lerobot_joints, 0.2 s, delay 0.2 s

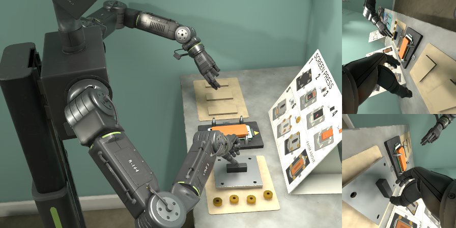R joints 35 56 -58 123 40 -44 -26, 477 -139 70, 57 -11 -82, 19 98 0, 36, tips 13 15 104, 20 63 105, 5 63 105, -8 34 55, -17 32 50. L joints 64 72 -78 109 105 -36 -85, 513 237 126, 57 -5 -82, 9 100 0, 72, tips 13 3 105, 20 -81 106, 5 -82 105, -8 -34 56, -18 -33 50. Torso joints 771. Base. Camera 144 -1103 992, 12 80 -59, 98 -19 -7
{"right_j1.pos": 34.8, "right_j2.pos": 56.2, "right_j3.pos": -57.9, "right_j4.pos": 123.0, "right_j5.pos": 40.1, "right_j6.pos": -44.4, "right_j7.pos": -26.0, "right_grip.pos": 44, "right_thumb_x.pos": 12.8, "right_thumb_y.pos": 15.2, "right_thumb_z.pos": 104.4, "right_index_x.pos": 19.6, "right_index_y.pos": 63.5, "right_index_z.pos": 105.4, "right_middle_x.pos": 5.2, "right_middle_y.pos": 63.3, "right_middle_z.pos": 105.1, "right_ring_x.pos": -8.2, "right_ring_y.pos": 33.8, "right_ring_z.pos": 55.3, "right_little_x.pos": -17.4, "right_little_y.pos": 32.5, "right_little_z.pos": 49.6, "left_j1.pos": 63.8, "left_j2.pos": 71.6, "left_j3.pos": -77.7, "left_j4.pos": 108.8, "left_j5.pos": 104.6, "left_j6.pos": -36.4, "left_j7.pos": -84.6, "left_grip.pos": 89, "left_thumb_x.pos": 12.8, "left_thumb_y.pos": 3.2, "left_thumb_z.pos": 104.6, "left_index_x.pos": 19.6, "left_index_y.pos": -81.1, "left_index_z.pos": 105.6, "left_middle_x.pos": 5.5, "left_middle_y.pos": -81.7, "left_middle_z.pos": 105.3, "left_ring_x.pos": -8.4, "left_ring_y.pos": -33.8, "left_ring_z.pos": 55.5, "left_little_x.pos": -18.1, "left_little_y.pos": -33.0, "left_little_z.pos": 50.1, "t1.pos": 771.1, "forward.pos": 0.0, "left.pos": 0.0, "turn_left.pos": 0.0}

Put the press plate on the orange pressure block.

{"right_j1.pos": 31.3, "right_j2.pos": 54.4, "right_j3.pos": -59.2, "right_j4.pos": 119.0, "right_j5.pos": 36.0, "right_j6.pos": -40.4, "right_j7.pos": -26.4, "right_grip.pos": 45, "right_thumb_x.pos": 12.8, "right_thumb_y.pos": 14.5, "right_thumb_z.pos": 104.2, "right_index_x.pos": 19.6, "right_index_y.pos": 64.0, "right_index_z.pos": 105.1, "right_middle_x.pos": 5.1, "right_middle_y.pos": 63.2, "right_middle_z.pos": 104.9, "right_ring_x.pos": -8.3, "right_ring_y.pos": 33.9, "right_ring_z.pos": 55.3, "right_little_x.pos": -17.2, "right_little_y.pos": 32.5, "right_little_z.pos": 49.4, "left_j1.pos": 63.8, "left_j2.pos": 71.6, "left_j3.pos": -77.7, "left_j4.pos": 108.8, "left_j5.pos": 104.6, "left_j6.pos": -36.4, "left_j7.pos": -84.6, "left_grip.pos": 89, "left_thumb_x.pos": 12.8, "left_thumb_y.pos": 3.4, "left_thumb_z.pos": 104.6, "left_index_x.pos": 19.6, "left_index_y.pos": -81.3, "left_index_z.pos": 105.6, "left_middle_x.pos": 5.5, "left_middle_y.pos": -81.6, "left_middle_z.pos": 105.3, "left_ring_x.pos": -8.4, "left_ring_y.pos": -33.8, "left_ring_z.pos": 55.6, "left_little_x.pos": -18.0, "left_little_y.pos": -33.0, "left_little_z.pos": 50.1, "t1.pos": 771.1, "forward.pos": -0.1, "left.pos": 0.1, "turn_left.pos": 0.0}
